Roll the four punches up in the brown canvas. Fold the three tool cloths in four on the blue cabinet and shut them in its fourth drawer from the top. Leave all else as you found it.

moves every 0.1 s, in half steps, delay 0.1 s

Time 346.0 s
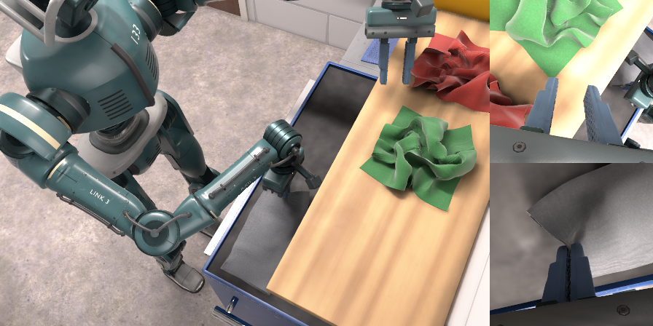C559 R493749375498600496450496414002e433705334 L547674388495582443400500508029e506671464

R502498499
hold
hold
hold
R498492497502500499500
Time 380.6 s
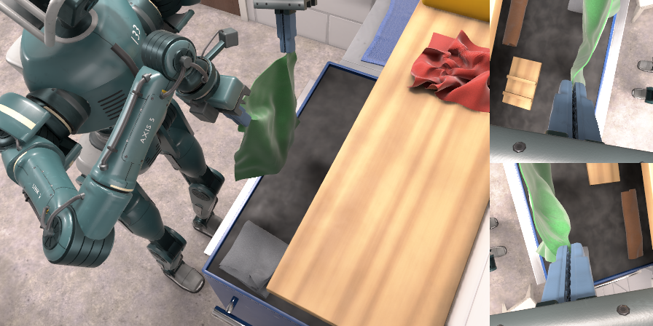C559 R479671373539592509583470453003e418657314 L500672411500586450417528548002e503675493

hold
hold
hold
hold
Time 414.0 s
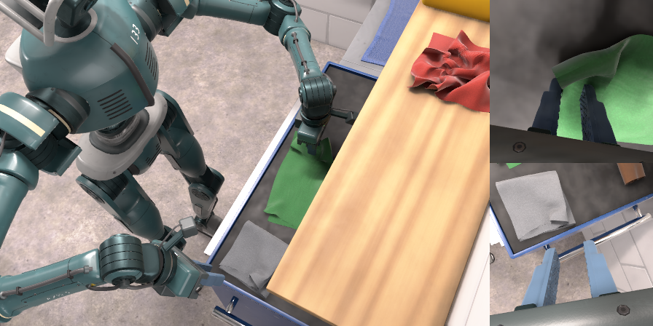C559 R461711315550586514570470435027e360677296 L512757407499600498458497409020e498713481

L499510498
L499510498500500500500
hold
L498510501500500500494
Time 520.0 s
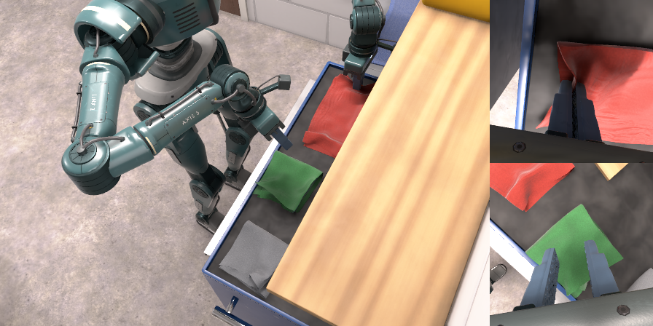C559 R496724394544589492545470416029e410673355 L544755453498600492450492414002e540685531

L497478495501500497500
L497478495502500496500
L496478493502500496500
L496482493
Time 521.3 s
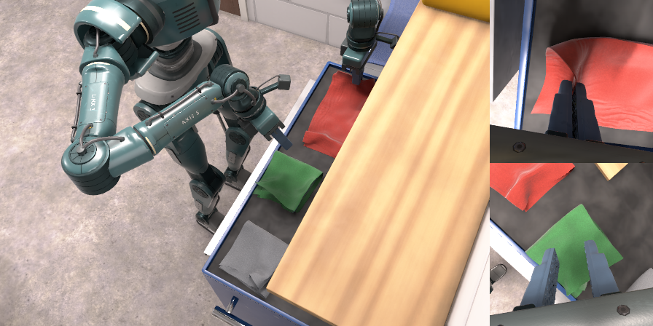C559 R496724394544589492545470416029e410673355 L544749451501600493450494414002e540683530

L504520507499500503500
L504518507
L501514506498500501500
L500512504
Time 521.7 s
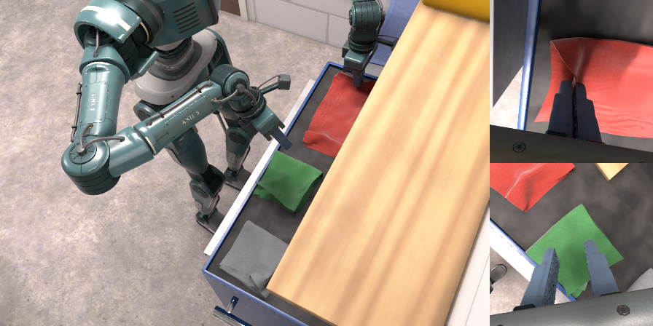C559 R496724394544589492545470416029e410673355 L544753453499600492450493414002e540685532

hold
hold
hold
L499498503500500500537
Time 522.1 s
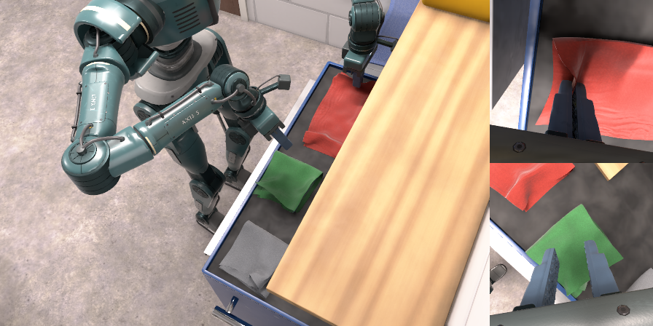C559 R496724394544589492545470416029e410673355 L544754453499600492450493414002e540685532

L501498506502498499500
hold
L500500500500500500500
hold
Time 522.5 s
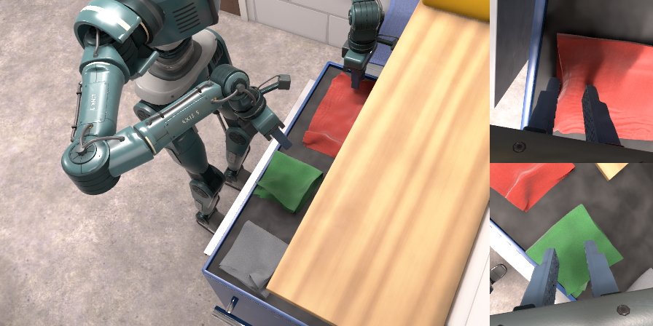C559 R496724394544589492545470416029e410673355 L545753454500600492450493413034e540685532

hold
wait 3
L499502503
L500506504
L500508504
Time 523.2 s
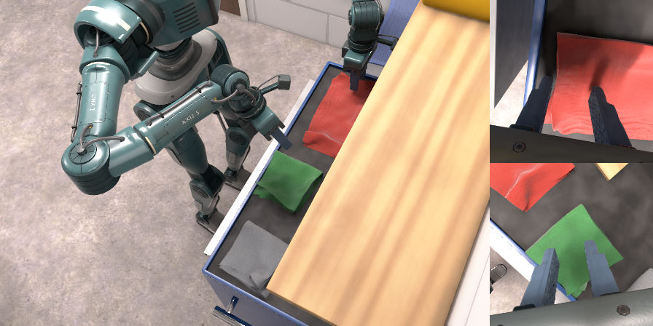C559 R496724394544589492545470416029e410673355 L544754454500600492450493414039e540685533

L499508503500502500500
L500508500
L500508500
L500508500
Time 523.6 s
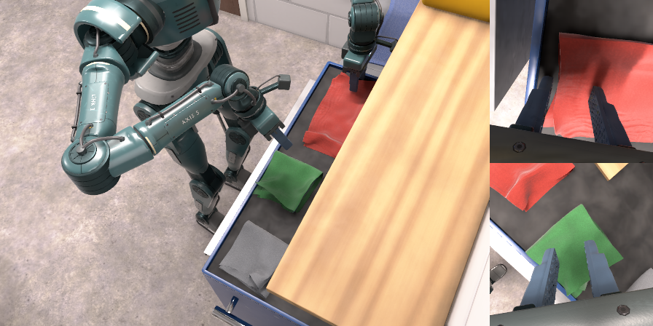C559 R496724394544589492545470416029e410673355 L544756455500600492449493414039e540686533

L500506500
L500506500
L500506500
L500506500
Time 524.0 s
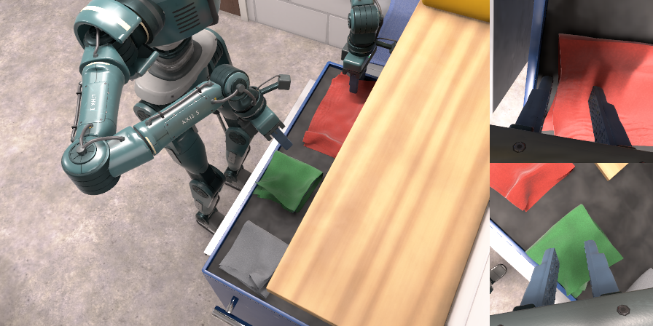C559 R496724394544589492545470416029e410673355 L544757455500600492449493414039e540687533

L500500500
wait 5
L500502500
L500506500
L500508500
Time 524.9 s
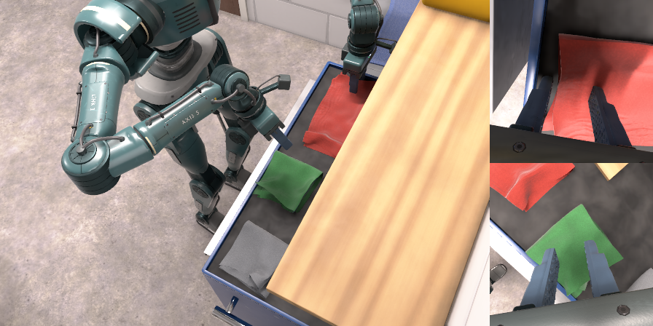C559 R496724394544589492545470416029e410673355 L544757455500600492450493414039e540687533

L500510500
hold
hold
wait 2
L500508500498500501496
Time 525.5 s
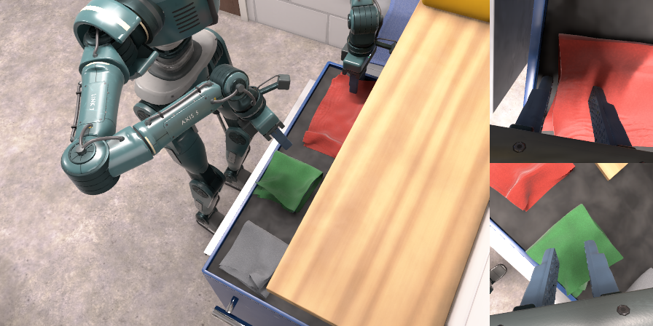C559 R496724394544589492545470416029e410673355 L544757455500600493450494414039e540687532

L499508498
L497508495498500501496
L496508493
L494508490497500502493
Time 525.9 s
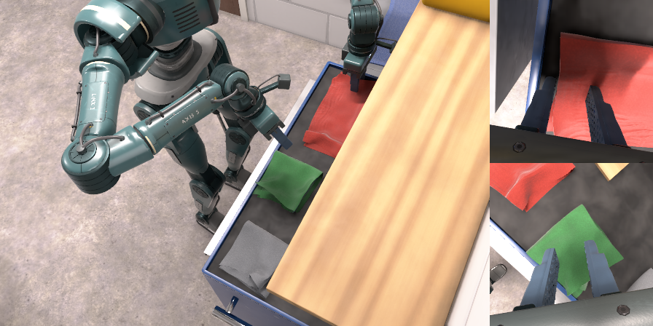C559 R496724394544589492545470416029e410673355 L545757455500600494450495414033e540687532

L493508488
L494508490498500501496
L493508488
L494508490497502502495
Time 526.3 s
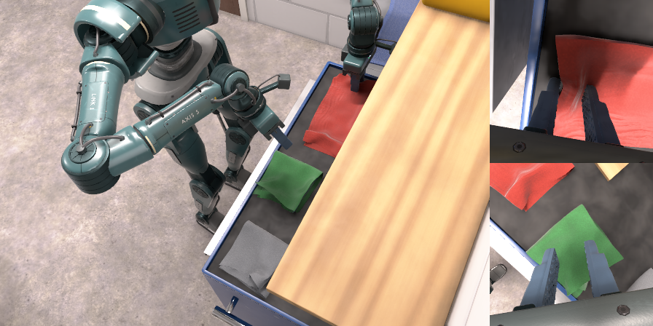C559 R496724394544589492545470416029e410673355 L544757454500600493450495413024e540687531

L493508492
L495508496498500501496
L494508494
L494508494500500500496
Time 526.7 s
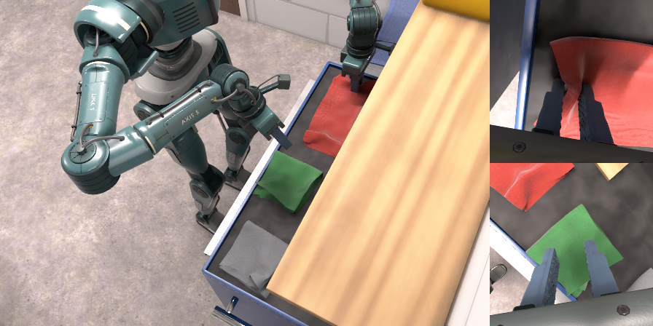C559 R496724394544589492545470416029e410673355 L544757453500600492450493414016e540687531

L496508493
L498510497501500502497
L496510498
L496508498500500500495
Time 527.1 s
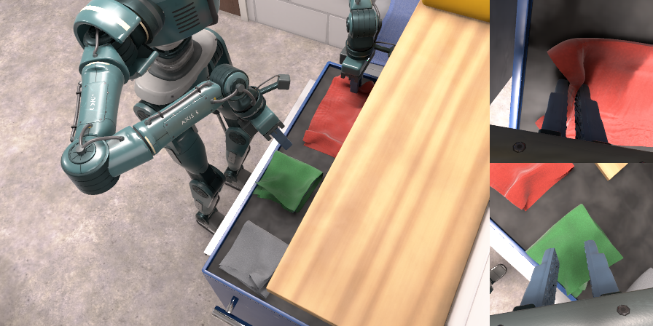C559 R496724394544589492545470416029e410673355 L543757452499600492450493414009e540687530

L496508498500500500495
L496510498
hold
L498510497
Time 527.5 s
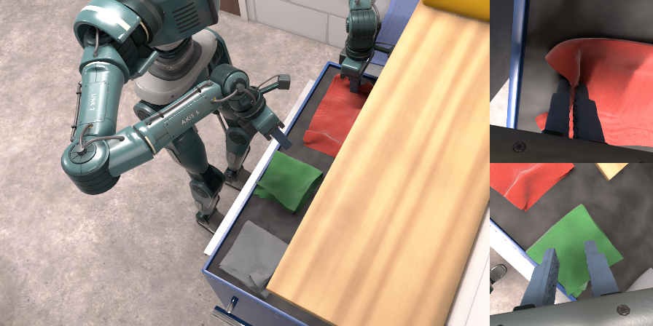C559 R496724394544589492545470416029e410673355 L543757451500600492450493414006e540688529

hold
hold
hold
L497508499
hold
L500508500
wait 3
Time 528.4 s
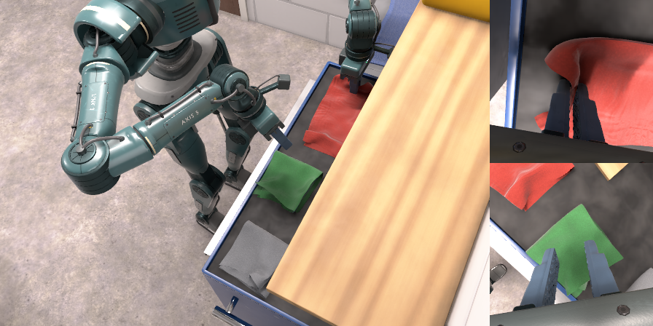C559 R496724394544589492545470416029e410673355 L542757451499600492450493414006e540688529

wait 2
L498500501
L498492501
L500484500
L500478500499500498500
L499476498
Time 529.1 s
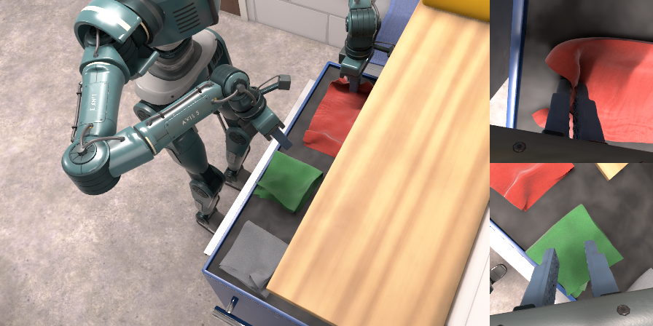C559 R496724394544589492545470416029e410673355 L542754451500600492450493414006e540686530

L498476497501500497500
L497478495
L498478492
L499482494502500499500
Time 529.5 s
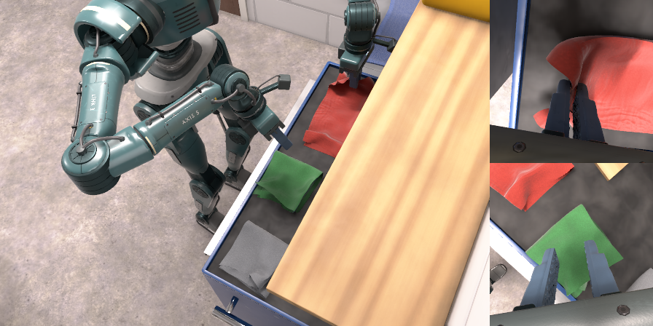C559 R496724394544589492545470416029e410673355 L542749450501600492450494414006e540684529

L497488495
L498494497
hold
hold
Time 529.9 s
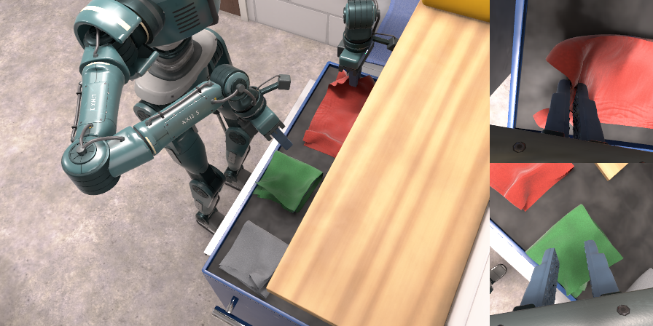C559 R496724394544589492545470416029e410673355 L542747449502600493450495414006e540683528

hold
L499492498494500501500
L497484495489500504500
L494476490486500508500
L493472483481500511500
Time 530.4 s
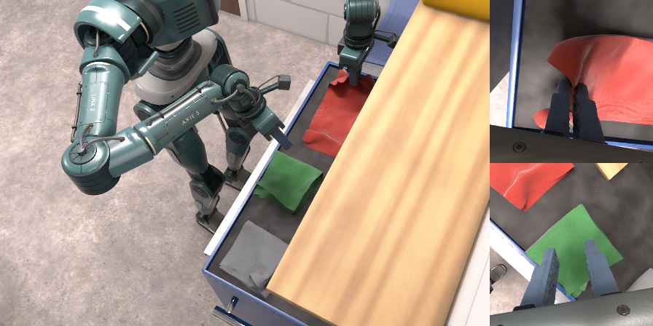C559 R496724394544589492545470416029e410673355 L541745449499599487450489414006e540683531

L491472480479500512500
L490472478479500512500
L487474478483500510500
L487478478486500508500
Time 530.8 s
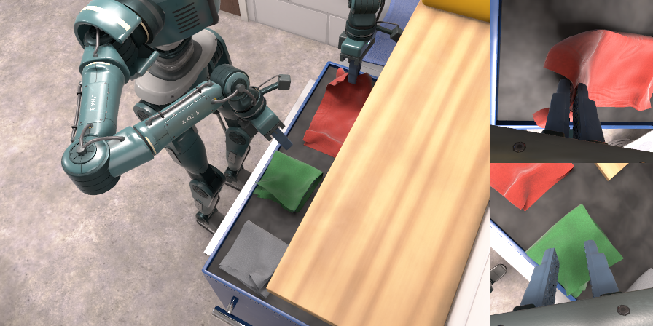C559 R496724394544589492545470416029e410673355 L539738444491596473452472417006e540684534

L488478475488500507500e501494497
L485480474488500507500
L487484478490500506500
L490492483493502504500
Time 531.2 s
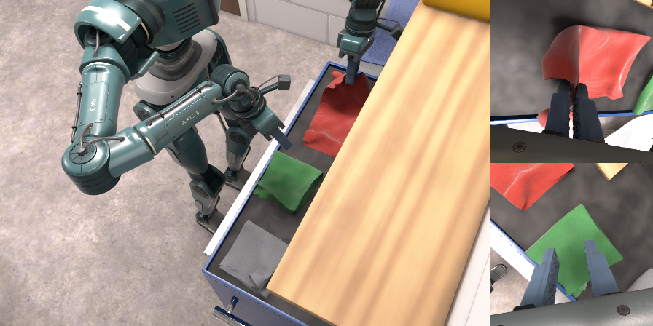C559 R496724394544589492545470416029e410673355 L536733439486592464454462420006e540684533

L497496490
L498498497498500501500
hold
hold
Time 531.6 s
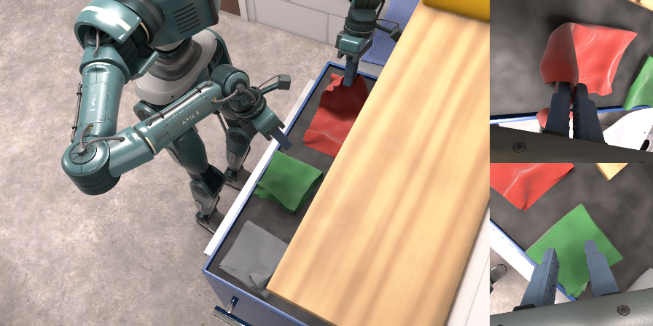C559 R496724394544589492545470416029e410673355 L535732437484591462454459421006e540684533

hold
R493500492502504499500 L497500495505500497500
R487498485504510500500 L492500486509500495500
R480498477507516500500 L486498476514500492500
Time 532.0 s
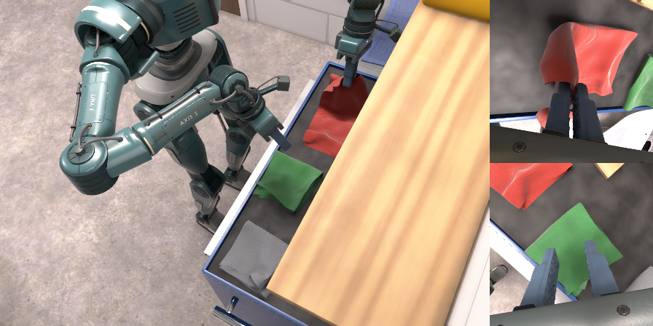C559 R494724393544589492542471414029e407674354 L534732435486593465453463420006e540683530

R476498470507522500500 L481498472519498489500
R474496467509524499500 L480498470521498488500
R472496468508522498500 L480500470519500489500
R472496468507522500500 L478502471519500489500
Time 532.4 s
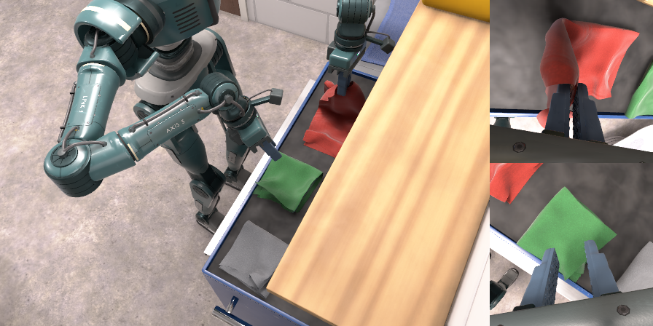C559 R489723385543590490526477406029e399675355 L530732429494598479451479415006e539679516

R472496468508524502500 L479504473521500488500
R472496468508524502500 L478508474522500487500
R470496469506522503500 L477512472522500487500
R471496470507522505500 L478516474521500488500
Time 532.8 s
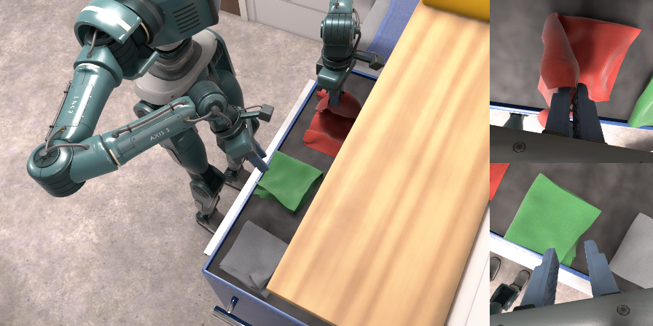C559 R482722378539591488510483402029e391675356 L525734423503600496450498414005e534676500

R474496471507522505500 L478518478521500488500
R475498473506522503500 L482518481518500487500e466494441
R476498475506520503500 L483518482515500489500e467496447
R477498476506520503500 L484520484514500492500
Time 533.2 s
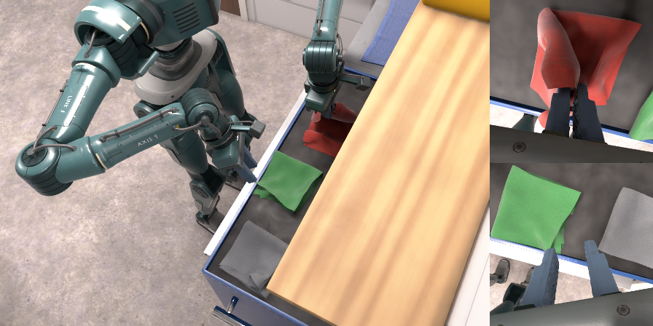C559 R476722372534593487492489401029e386676357 L520739418513599511450516415005e526675487

R480498477506518503500 L485520486514500492500
R485498483505514501500 L490518490510500494500
R490498487505512501500 L493514495507500496500
L496506498
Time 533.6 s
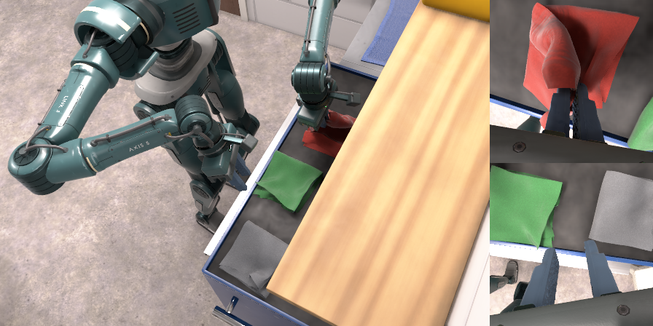C559 R473721368532594488482493402029e382676358 L518742416517597518451524416005e521677480

hold
L500500500
hold
hold
L500504496502500499500
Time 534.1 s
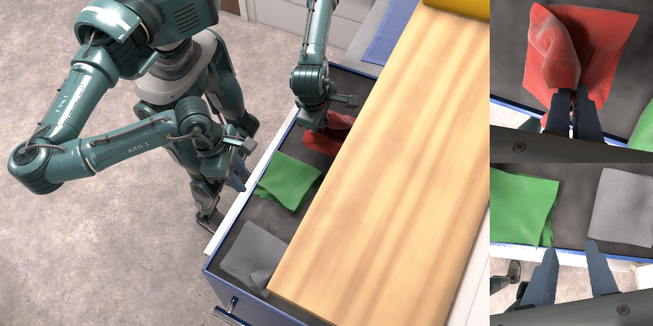C559 R473721368531594488482493402029e383676358 L518742416517597518451524416005e521677479

L500508493502500496500
L501514490501500495500
L504516486502500492500
L505518485502502492500
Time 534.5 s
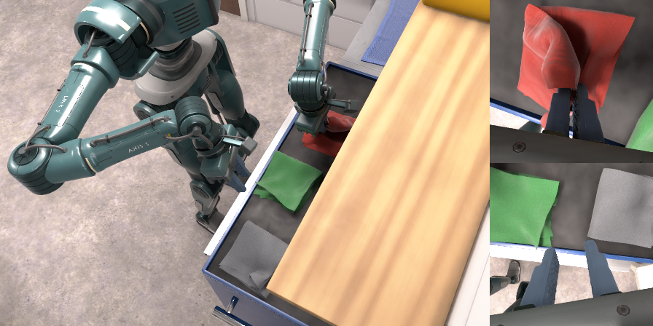C559 R473721368531594488482493402029e383676358 L518745413520596520452527416005e517679476

L505518485501502495500
L506518487501502495500
L509516488502502492500
L511516487500502493500
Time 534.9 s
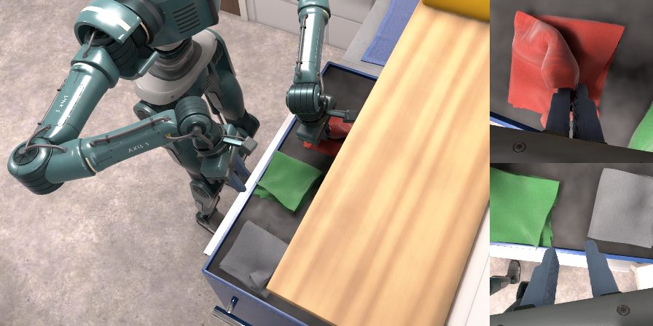C559 R473721368531594488482493402029e383676358 L520749410525595520452531418005e513681472

L514516488500502493500
L511512491
L508508493500500496500
L504504495
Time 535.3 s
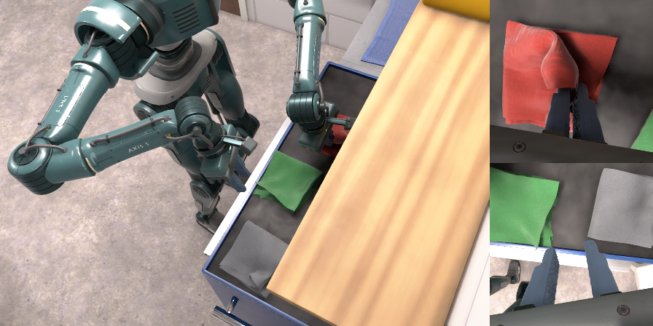C559 R473721368531594488482493402029e383676358 L522752408529593520453533418005e511683470

hold
hold
L500500500498502501510
L499500498497502499513
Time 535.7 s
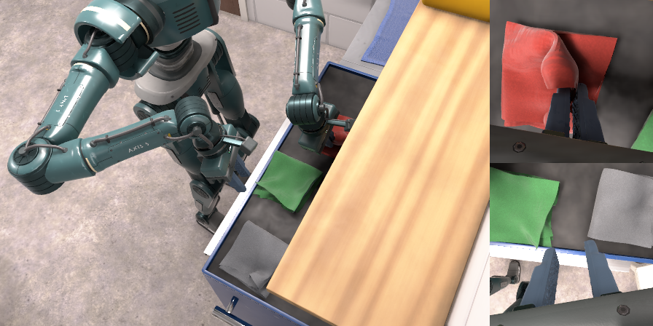C559 R473721368531594488482493402029e383676358 L522752408530593520452532418008e511683470

L497500495497500499500
L494500494497500499508
L494500494
L497498495500500500503
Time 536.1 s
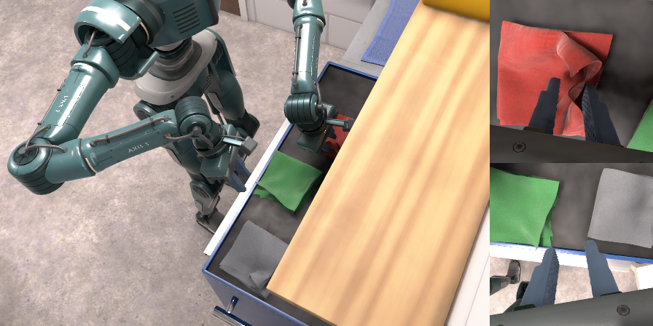C559 R473721368531594488482493402029e383676358 L521752407530594518452531418025e511683470

L498498497
L498500497
L497500499
hold
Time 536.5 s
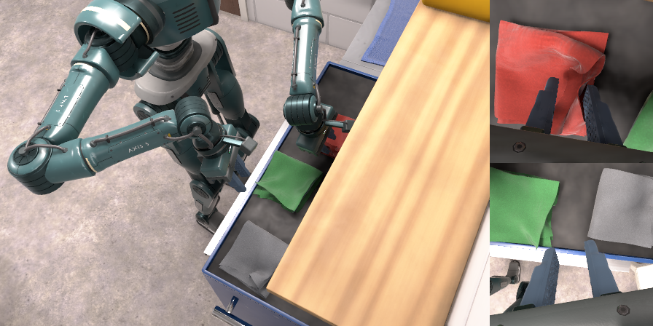C559 R473721368531594488482493402029e383676358 L521752406530594518452531418028e510683469

hold
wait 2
L498500497497500502500
L496500493495500503500
L492500491493500504500
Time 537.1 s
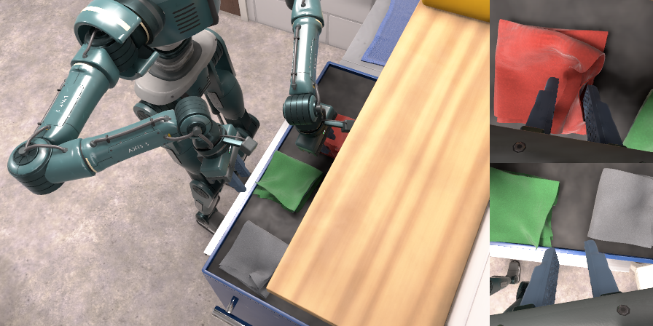C559 R473721368531594488482493402029e383676358 L520752406529594517452529417028e510683470

L489498488491500505503
L489498488490502506500
L489498488490502506500
L489496488491500505500e505492504
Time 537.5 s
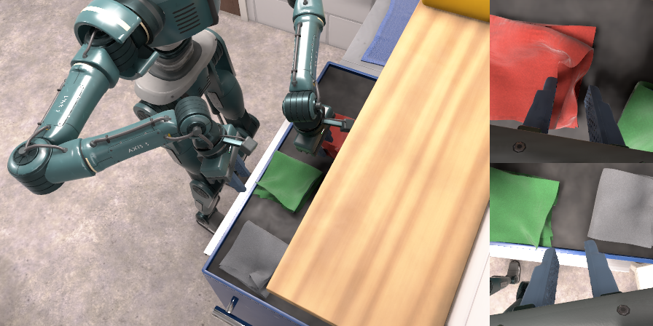C559 R473721368531594488482493402029e383676358 L518751403525596509450521416031e512683471

L489496488493500504500
L490496490493500504500
L490496490491500505500
L492494493493500504500
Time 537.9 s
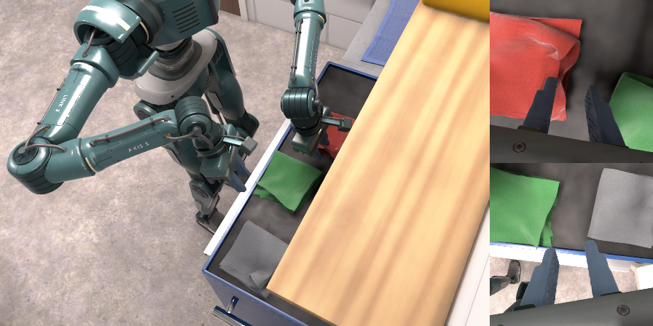C559 R473721368531594488482493402029e383676358 L515750401522598503450514415031e513682472

L493494495497500502500
L497498495498500501500
L499500498
hold
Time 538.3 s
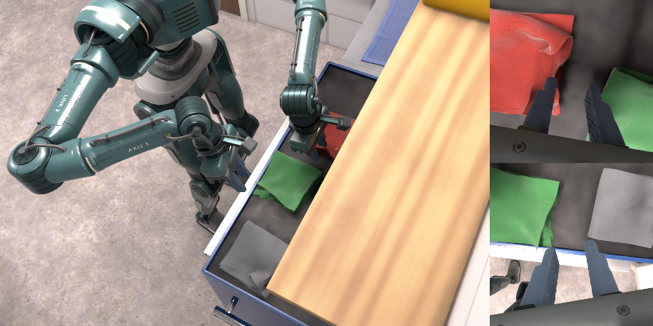C559 R473721368531594488482493402029e383676358 L514750400521598501450512414031e513682472

hold
L499486503498494501497
L500472507497486499493
L503466517496478500500
